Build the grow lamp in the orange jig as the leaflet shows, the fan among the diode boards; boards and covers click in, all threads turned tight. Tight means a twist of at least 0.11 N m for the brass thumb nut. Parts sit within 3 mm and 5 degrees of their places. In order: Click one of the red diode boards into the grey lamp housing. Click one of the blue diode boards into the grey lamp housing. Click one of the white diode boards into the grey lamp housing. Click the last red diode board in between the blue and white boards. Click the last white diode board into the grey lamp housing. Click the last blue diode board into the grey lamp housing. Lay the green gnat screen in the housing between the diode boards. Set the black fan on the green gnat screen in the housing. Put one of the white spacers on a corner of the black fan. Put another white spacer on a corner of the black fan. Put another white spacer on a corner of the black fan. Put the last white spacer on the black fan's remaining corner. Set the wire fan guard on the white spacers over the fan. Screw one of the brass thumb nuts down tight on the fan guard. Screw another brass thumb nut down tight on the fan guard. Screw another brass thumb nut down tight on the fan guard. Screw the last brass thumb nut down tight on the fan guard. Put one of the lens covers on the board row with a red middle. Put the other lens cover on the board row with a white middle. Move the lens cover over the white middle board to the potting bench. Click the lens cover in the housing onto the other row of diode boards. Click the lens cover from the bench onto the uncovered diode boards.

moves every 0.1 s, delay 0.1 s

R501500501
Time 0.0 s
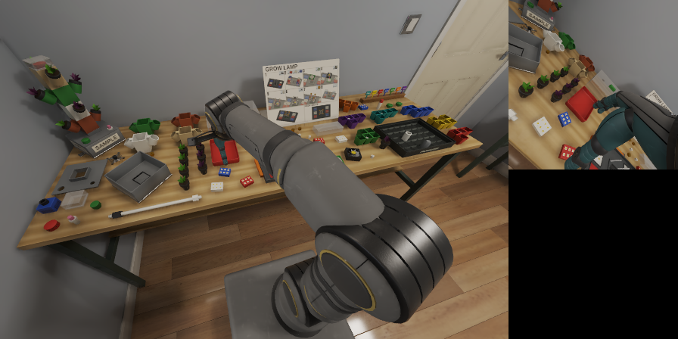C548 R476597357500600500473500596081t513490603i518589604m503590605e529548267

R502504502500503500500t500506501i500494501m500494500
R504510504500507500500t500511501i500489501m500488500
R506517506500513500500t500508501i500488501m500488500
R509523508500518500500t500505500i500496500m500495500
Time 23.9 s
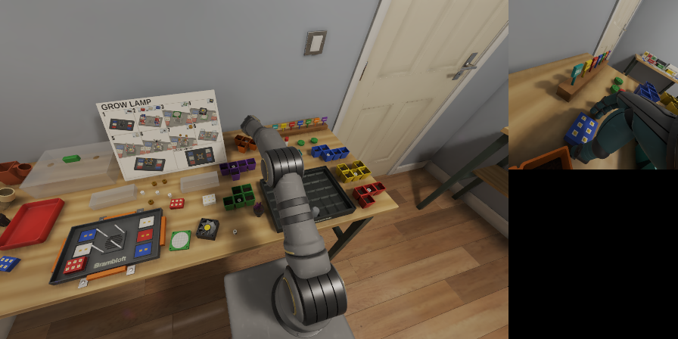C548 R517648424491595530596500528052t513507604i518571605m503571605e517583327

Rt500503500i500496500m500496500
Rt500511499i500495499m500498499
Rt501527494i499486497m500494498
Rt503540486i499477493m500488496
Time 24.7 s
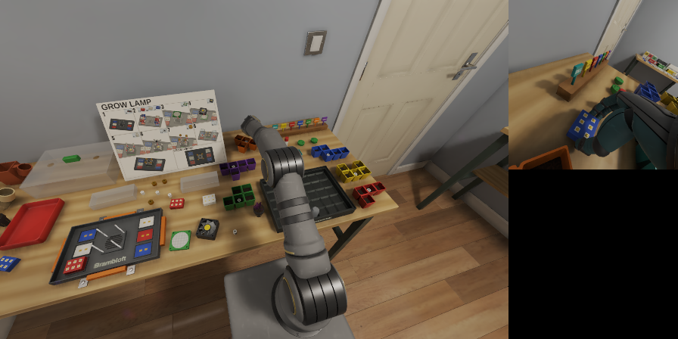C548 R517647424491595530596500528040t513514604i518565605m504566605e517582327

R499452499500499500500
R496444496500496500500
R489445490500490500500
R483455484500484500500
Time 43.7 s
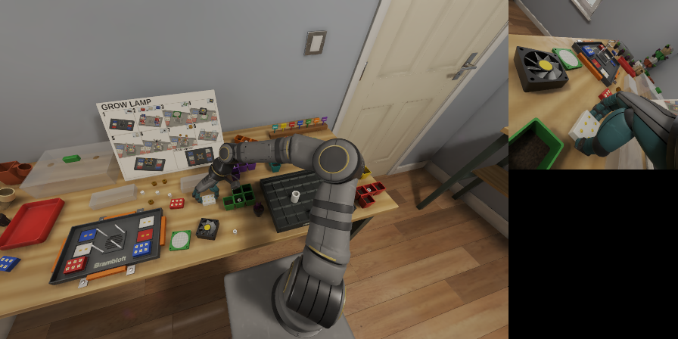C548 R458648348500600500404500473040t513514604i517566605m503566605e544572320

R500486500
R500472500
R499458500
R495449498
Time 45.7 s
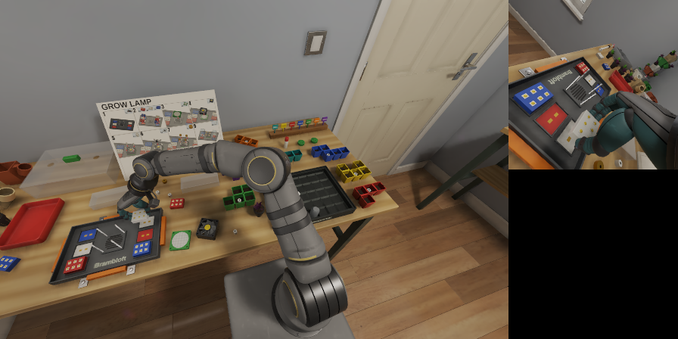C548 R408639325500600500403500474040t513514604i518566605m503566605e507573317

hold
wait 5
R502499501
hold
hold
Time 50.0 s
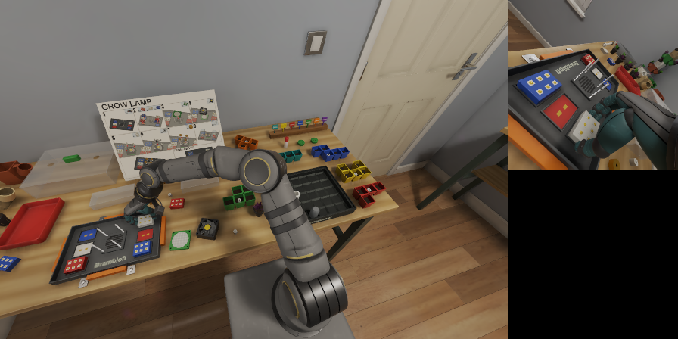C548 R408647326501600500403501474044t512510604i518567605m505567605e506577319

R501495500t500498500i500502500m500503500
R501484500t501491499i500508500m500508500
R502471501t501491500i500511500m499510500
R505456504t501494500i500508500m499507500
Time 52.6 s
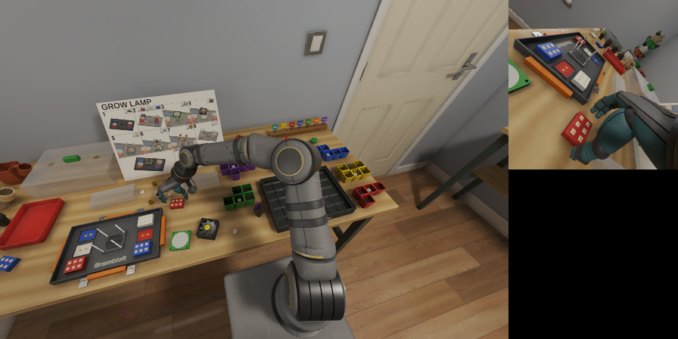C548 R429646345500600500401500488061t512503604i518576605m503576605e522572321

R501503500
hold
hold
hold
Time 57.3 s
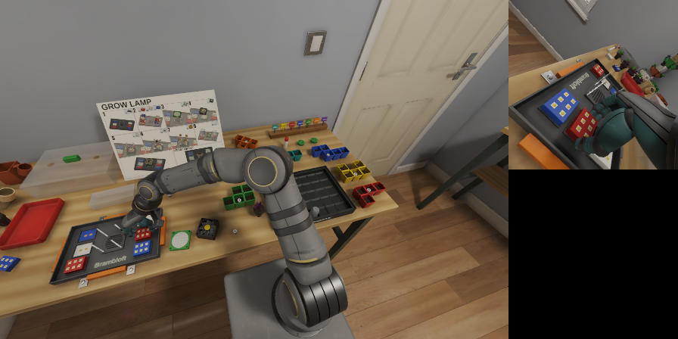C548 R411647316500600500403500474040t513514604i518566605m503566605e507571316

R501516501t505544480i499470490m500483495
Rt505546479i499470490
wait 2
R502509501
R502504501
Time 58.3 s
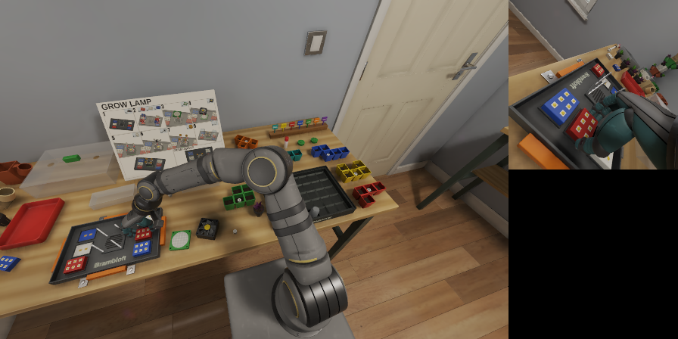C548 R411646316501600501403501474039t513513604i519565605m503566605e507570315

hold
Rt502526494i499484497m500491498
Rt501500500i499500500m500499500
Rt500499500i500501500m500501500
Rt500499500i500502500m500502500
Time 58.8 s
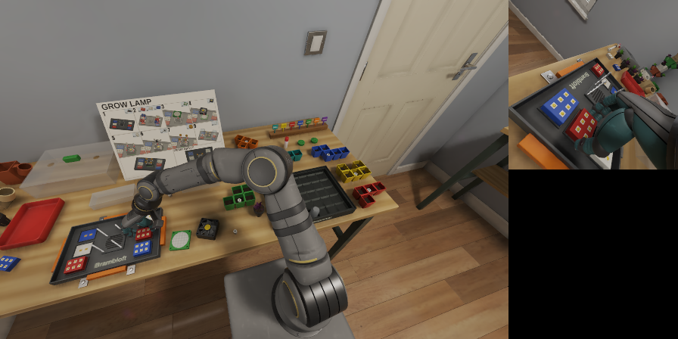C548 R411646316501600501403501474042t513512605i519566605m503566605e508570315

R501497500t500499500i501502500m500502500
R501495500t500498500i500502500m500503500
R501485500t500491499i500508500m500508500
R501472501t500491499i499510500m500510500
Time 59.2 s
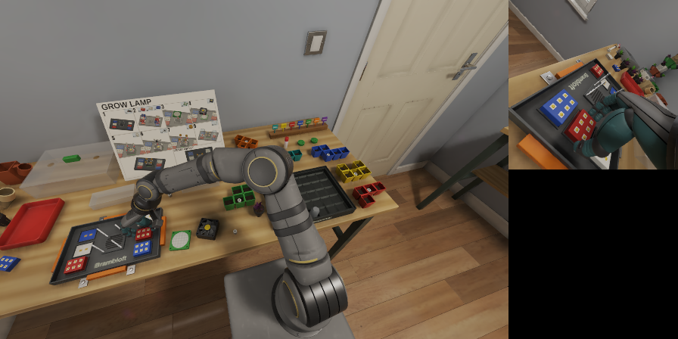C548 R411644316501600501403501474049t513508604i519570605m503570605e508570314

R502457502t500493500i499507500m500507500
R503447505500501500500t500498500i499502500m500502500
R506446515500502500500m500499500
R510451527499504500500
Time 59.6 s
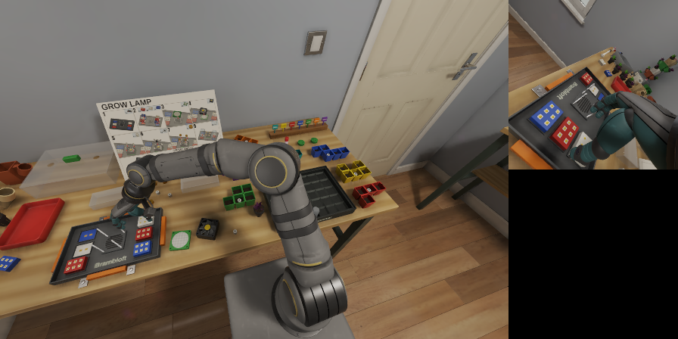C548 R412627318501600501403501475062t513502604i518576605m503577605e511565311

R515465541499506500500t500501500
R519478550499507501500
R520490555500507501500
R520496555500508500500
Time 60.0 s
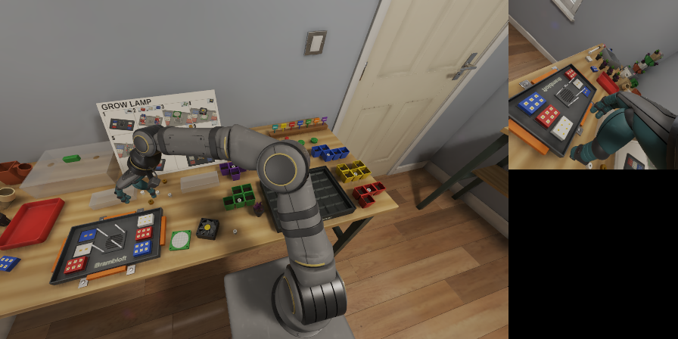C548 R418617334500600500401500483061t513503604i518576605m503576605e515565313

R518499548500507500500e506511514
R514500538500506500500
R509500523
R504500510
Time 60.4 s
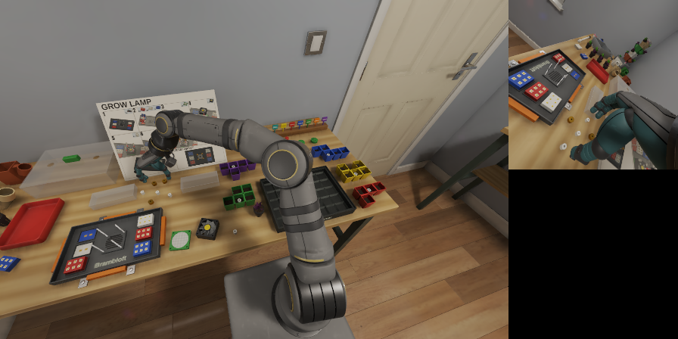C548 R422617348500600499400500490061t513503604i518576605m503576605e517568316

hold
hold
hold
B499504500
B496511500
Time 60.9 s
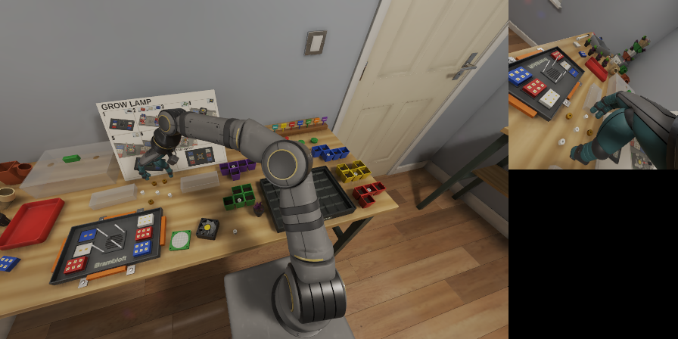C548 R423617349500600500400500491061t513503604i518576605m503576605e517568317

B493519500
B490526499
B488533499
B486540499
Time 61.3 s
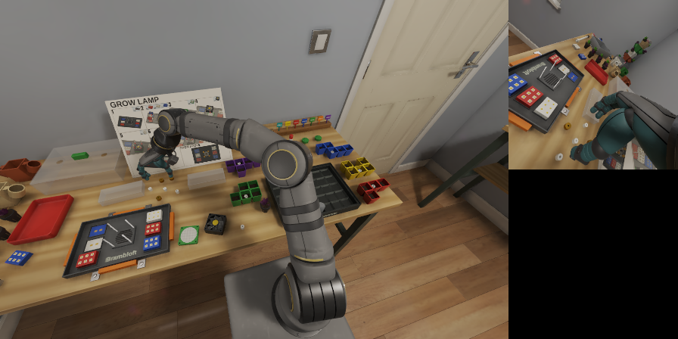C548 R423617349500600500400500491061t513503604i518576605m503576605e518568318

B484547500
B481552499
B479557499
B478561499
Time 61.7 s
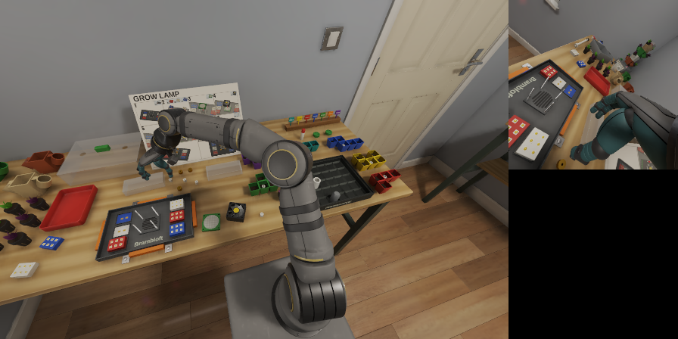C548 R423617349500600500400500491061t513503604i518576605m503576605e520568318

B477565499
B476567499
B476568499
B476569499
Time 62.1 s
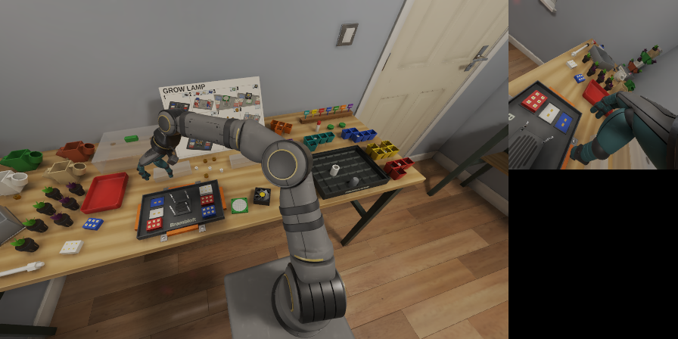C548 R423617349500600500400500491061t513503604i518576605m503576605e517568317

B476569499
B476567499
B476565499
B477562499
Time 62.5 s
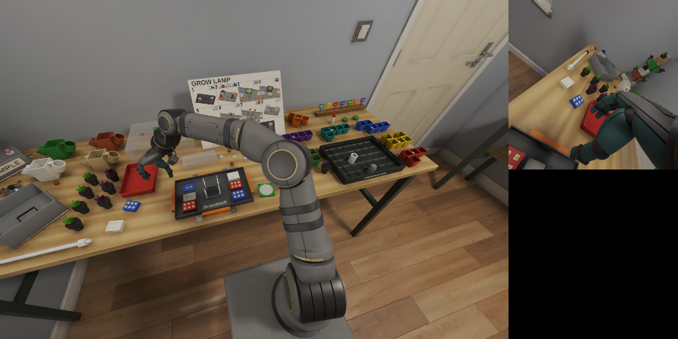C548 R423617349500600500400500491061t513503604i518576605m503576605e520568319

B479559499
B481554499
B483549499
B485542499
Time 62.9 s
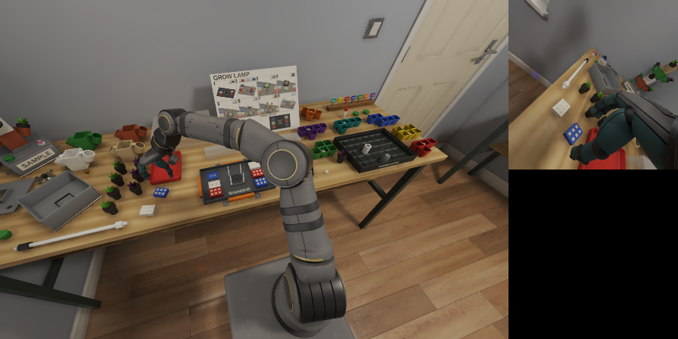C548 R423617350500600500400500491061t513503604i518576605m503576605e518568317

B487536499
B490529499
B492522500
B495514500
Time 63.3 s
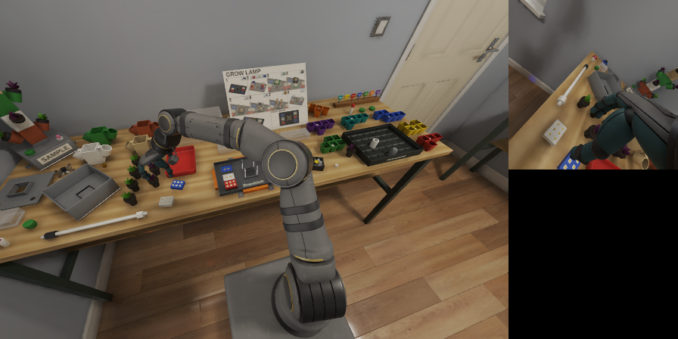C548 R423617350500600500400500491061t513503604i518576605m503576605e518568317

hold
hold
hold
hold
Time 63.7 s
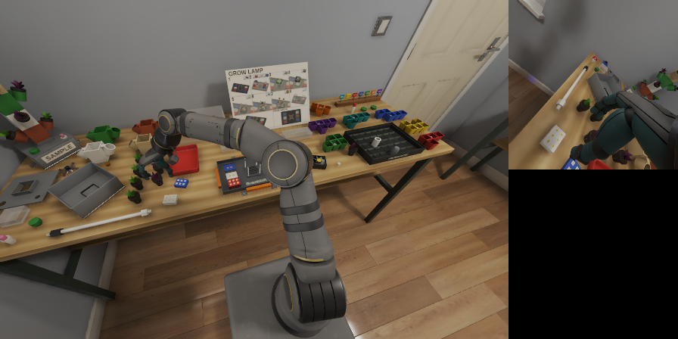C548 R423617349500600500400500491061t513503604i518576605m503576605e517568317

hold
hold
R500514498
R498529496
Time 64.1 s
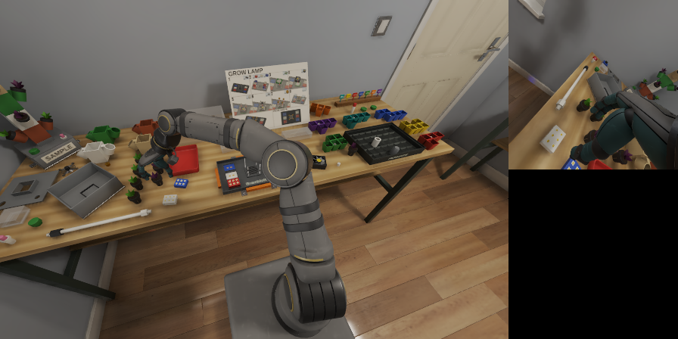C548 R423618349500600500400500491061t513503604i518576605m503576605e517569317

R498546495
R498554496
R499554497
R500547499
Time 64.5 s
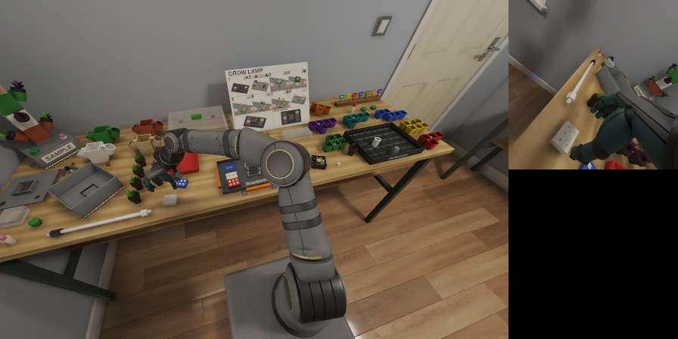C548 R422637348500600500400500491061t513503604i518576605m503576605e517572320

R501534500
R501523500
R501512500
hold
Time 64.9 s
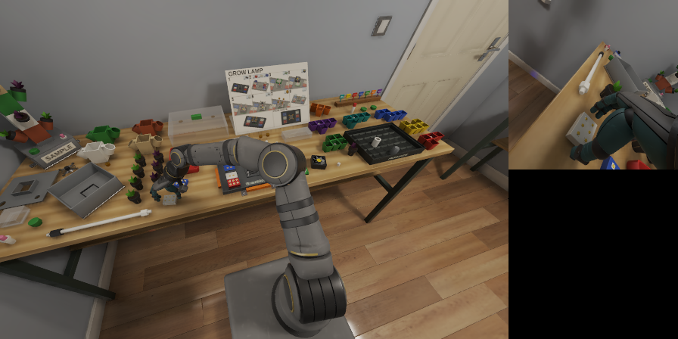C548 R422647348500600500400500491061t513503604i518576605m503576605e516576323

hold
hold
R501500500500499500500t500505500i500497500m500497500
Rt500510500i500492500m500492500
Rt500514500i500488500m500488500
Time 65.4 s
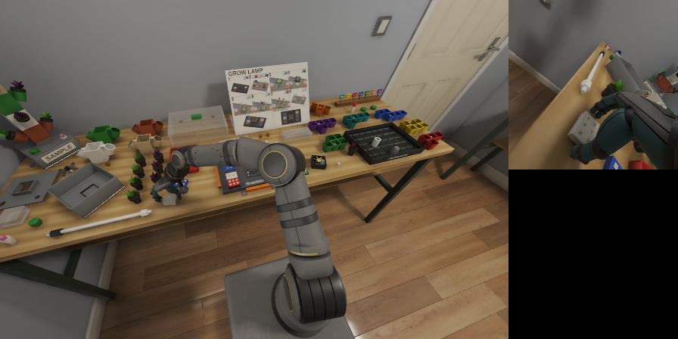C548 R422647348500600500400500490054t513506604i518573605m503573605e516576323

Rt500513500i500488500m500488500
Rt500501500i500499500m500498500
Rt501514498i499493499m500498499
Rt502530492i499484496m501493497
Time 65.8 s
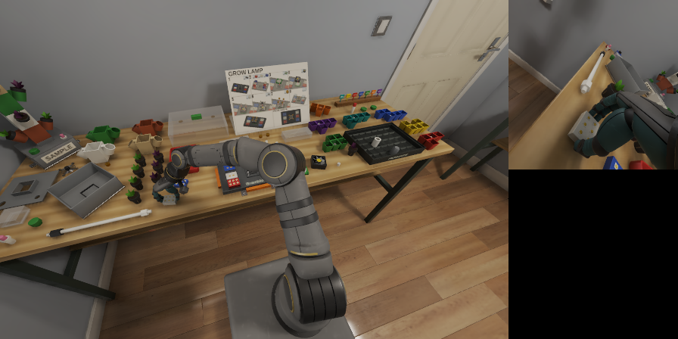C548 R422647348500600500401500490043t513512604i518567606m503567606e516576323

Rt503539486i499476494m501488496
Ri499475494
R501497500t504539485i499473492m500484496
R501485500t504538485
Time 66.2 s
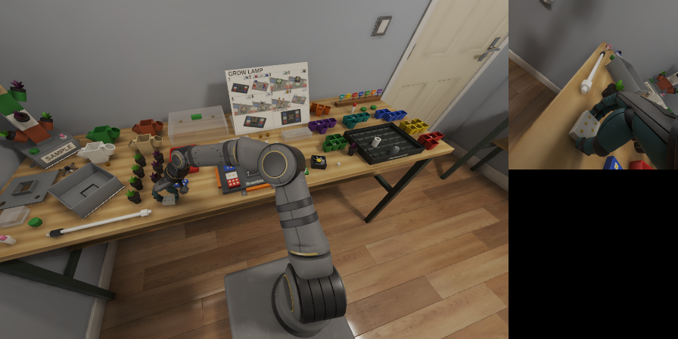C548 R422647348500600500401500490040t513515604i517567605m504567605e516576323

R501470501i500472492
R504454502
R509446505500499500500
R521447511500498500500
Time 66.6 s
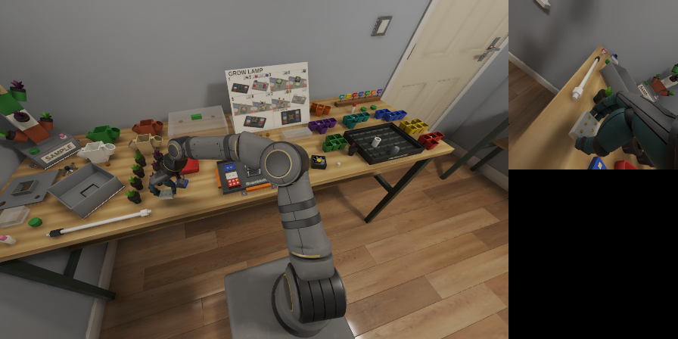C548 R423633348500600500401500490040t513515604i518566605m503567605e518571320

R533456518500497500500
R545472524500496500500
R552486528500494500500
R556495530500494500500e533505506
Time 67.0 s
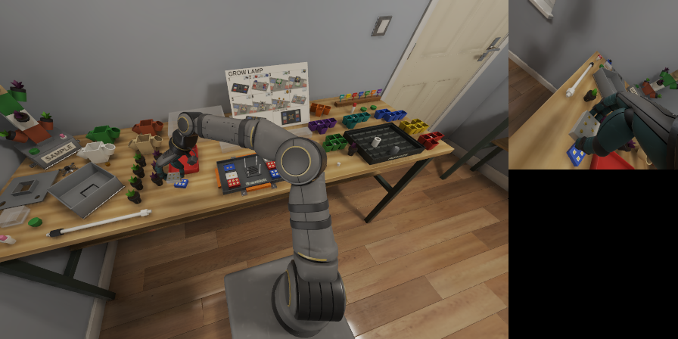C548 R435621355500600500401500486040t513515604i518566605m503567605e524568318

R557499531499494500500
R556500530499494500500
R556501530500494499500
R555506530500494499500
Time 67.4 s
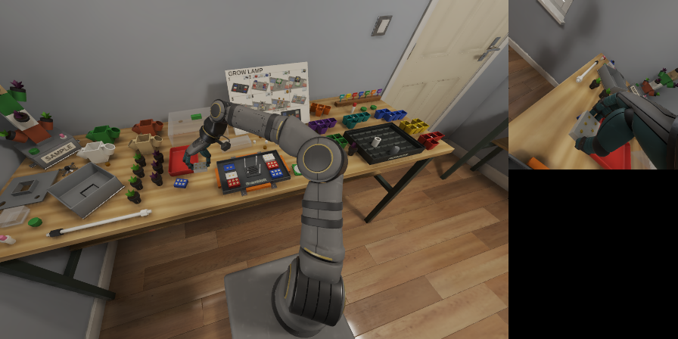C548 R458621367499600500403499477040t513514604i518566605m503567605e538571320

R553513529500495499500
R542527523500496500500
R531539516500497500500
R516541509
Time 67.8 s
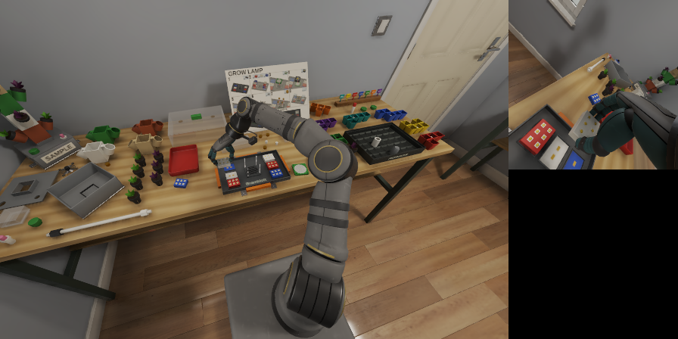C548 R473627375500600500404500472040t513514604i518566605m503567605e543575322

R507535504
R502521501
hold
hold
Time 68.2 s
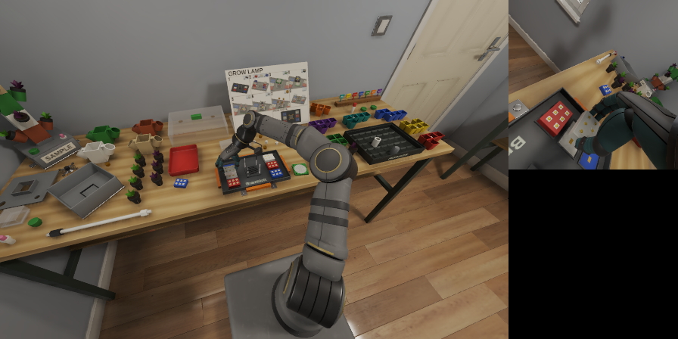C548 R476639377500600500404500471040t513514604i518566605m503567605e546580325

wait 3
R499499500
hold
hold
R500500500
